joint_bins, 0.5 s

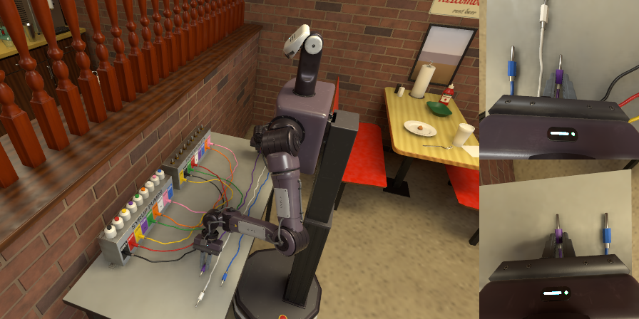R joints -26 27 13 93 -15 -69 102, 303 -512 795, 1 -42 -91, -100 -3 0, 13. L joints -26 29 -19 103 35 -79 86, 282 364 795, -1 43 -90, 100 3 0, 13. Torso joints 860. Base. Camera -48 1010 1878, 24 -76 -60, -94 -34 5

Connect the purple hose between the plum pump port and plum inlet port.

122 129 140 155 100 123 118 0 118 137 137 153 114 127 107 0 129 128 128 128
